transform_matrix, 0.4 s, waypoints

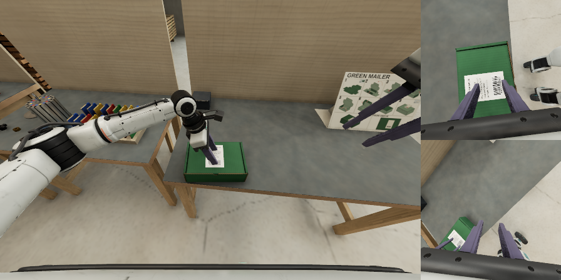R 365 -329 1137, 29 0 -96, -83 -51 -25, 39. L 481 -14 889, 0 -34 -94, -100 -1 0, 57. Base. Head 0 48. Camera 148 0 1355, 66 0 -75, 0 -100 0
right matrix: 0.483 -0.827 0.287 0.365 -0.863 -0.505 -0.002 -0.329 0.146 -0.247 -0.958 1.137; gripper: 0.039
left matrix: 0.009 -1.000 0.002 0.481 -0.939 -0.009 -0.344 -0.014 0.344 0.001 -0.939 0.889; gripper: 0.057
base: 0.000 0.000 0.000
head: 0.002 0.846

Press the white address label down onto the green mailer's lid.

right matrix: 0.483 -0.827 0.287 0.365 -0.863 -0.505 -0.002 -0.330 0.146 -0.247 -0.958 1.138
left matrix: 0.000 -1.000 0.027 0.480 -0.939 -0.009 -0.343 -0.014 0.343 -0.025 -0.939 0.886; gripper: 0.046
head: 0.000 0.846
